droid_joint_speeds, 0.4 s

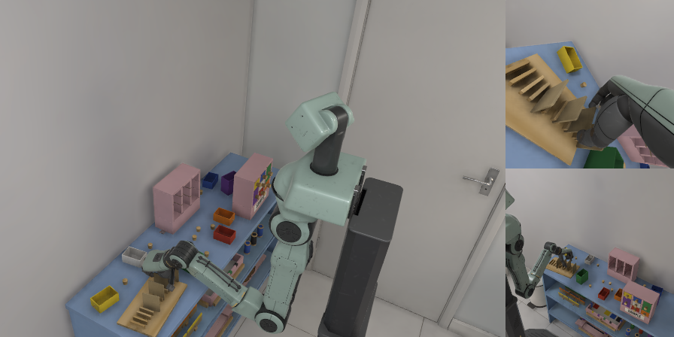R joints -3 -3 123 -16 -81 -10, 537 -35 85, 2 -34 -94, 100 6 0, 36, tips 19 18 149, 20 94 150, 8 53 79, -14 50 71. Torso joints 666. Base. Camera -113 918 1375, 27 -77 -57, -92 -38 8

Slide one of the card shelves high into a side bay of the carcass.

[0.01, 0.07, 0.14, 0.01, -0.18, -0.04, 0.82, 0.000, 0.000, 0.000, 0.000, 0.000, 0.000, 0.000, 0.003, -0.005, 0.000, 0.003, -0.008, 0.000, 0.000, 0.000, 0.000]
